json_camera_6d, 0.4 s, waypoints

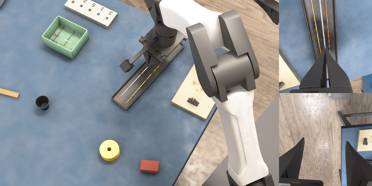R 346 -196 1099, 5 43 90, -66 69 -29, 75. L 26 -74 1203, -6 34 94, -76 -63 18, 1. Camera 1882, -4 -43 -90
{"right": {"position": [0.346, -0.196, 1.099], "rotation": [0.748, 0.583, -0.319, -0.662, 0.691, -0.290], "gripper": 0.075}, "left": {"position": [0.026, -0.074, 1.203], "rotation": [-0.649, 0.701, -0.294, -0.758, -0.627, 0.180], "gripper": 0.001}}

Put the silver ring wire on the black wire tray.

{"right": {"position": [0.346, -0.196, 1.099], "rotation": [0.747, 0.583, -0.319, -0.662, 0.691, -0.290], "gripper": 0.075}, "left": {"position": [0.028, -0.063, 1.223], "rotation": [-0.642, 0.707, -0.296, -0.764, -0.619, 0.181], "gripper": 0.000}}
